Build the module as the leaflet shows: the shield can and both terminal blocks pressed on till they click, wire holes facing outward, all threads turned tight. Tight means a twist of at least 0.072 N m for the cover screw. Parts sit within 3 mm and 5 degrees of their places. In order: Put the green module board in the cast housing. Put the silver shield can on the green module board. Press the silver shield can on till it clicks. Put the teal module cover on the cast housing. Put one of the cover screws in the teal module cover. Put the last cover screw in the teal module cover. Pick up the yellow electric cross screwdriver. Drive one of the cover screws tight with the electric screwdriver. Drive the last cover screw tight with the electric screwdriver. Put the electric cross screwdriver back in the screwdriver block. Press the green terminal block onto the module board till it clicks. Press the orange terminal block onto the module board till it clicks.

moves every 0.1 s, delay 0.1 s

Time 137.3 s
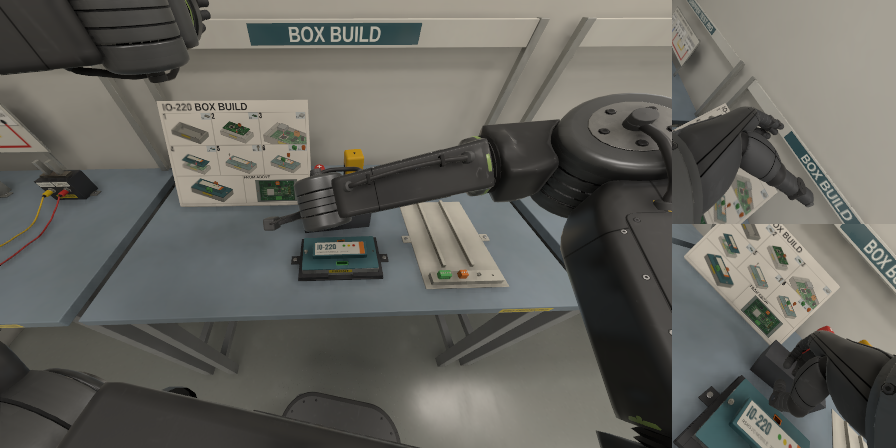C548 R489587338494599516484483597009t514524591i515555591m506536562r492534556l482533550e567530298 L463503363554501584584496446081t513510603i518411604m503411605r489410602l476412586e395510279

R541422510513497505500e549470471
R550428507514497503500e554477467
R558434504514497502500e558483462
R566443501513498500500e560490457
R573452498511498498500e561497452
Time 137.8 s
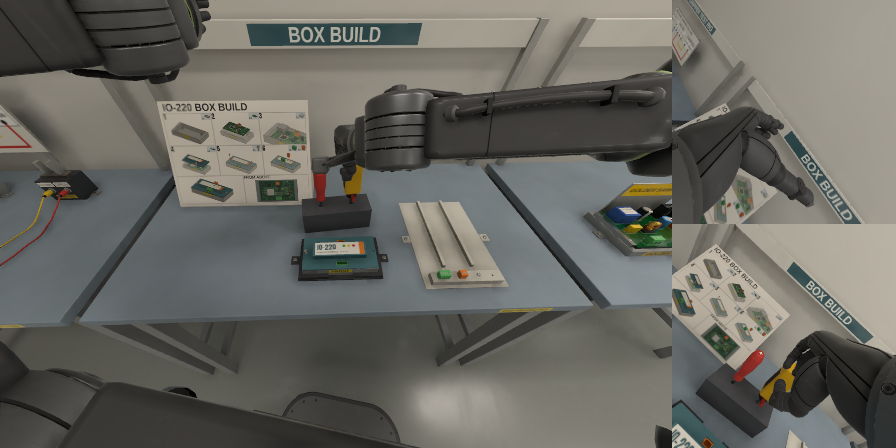C548 R507558343488593534481465592009t514524591i515555591m506536562r492534556l482533550e587518286 L463503363554501584584496446081t513510603i518411604m503411605r489410602l476412586e394510280

R579465495509498496500e560505448
R583478492506498494500e558513445
R585493490503498492500e554520444
R584507487499498491500e548527445
R582521485496498491500e542532446
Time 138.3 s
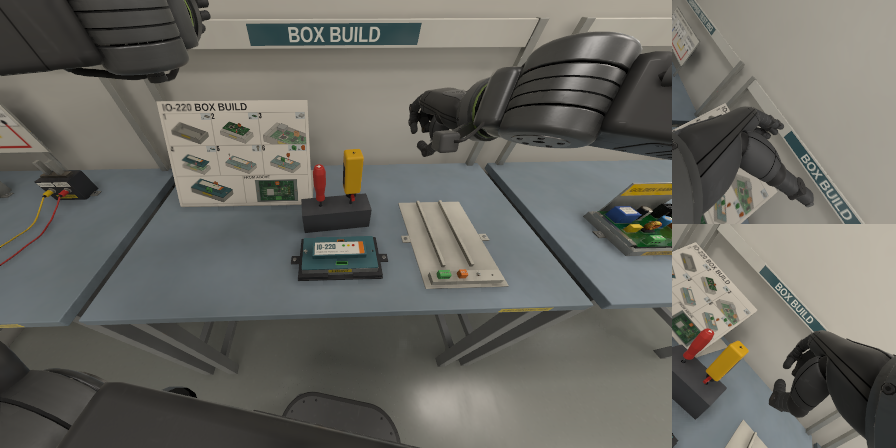C548 R540546340494590543476457587009t514524591i515555591m506536562r492534556l482533550e611520264 L463503363554501584584496446081t513510603i518411604m503411605r489410602l476412586e394510280

R577534483493498492500e535535449
R571545482491498494500e528536452
R564554481488498495500
R557561480487498497500
R549567479486498498500
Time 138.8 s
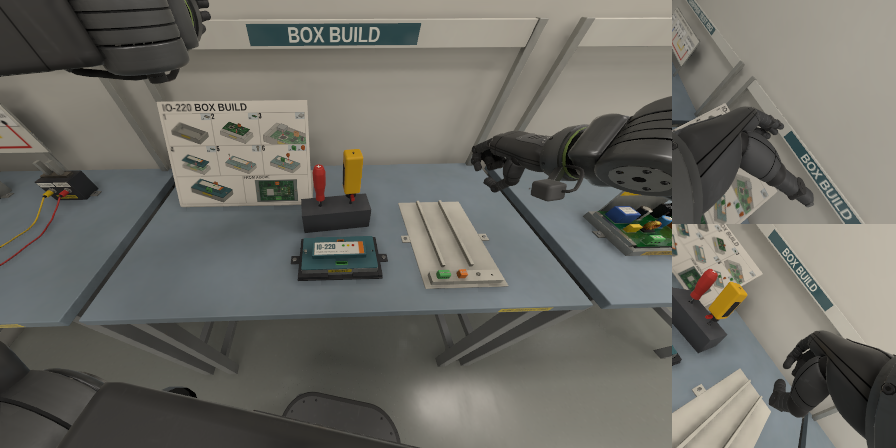C548 R570562333501595533469469590009t514524591i515555591m506536562r492534556l482533550e625535243 L463503364554501584584496446081t513510603i518411604m503411605r489410602l476412586e394510280

R542572478486498500500
R535576477486498501500
R528575478487498502500
R521570480489498502500
R515561482492499501500
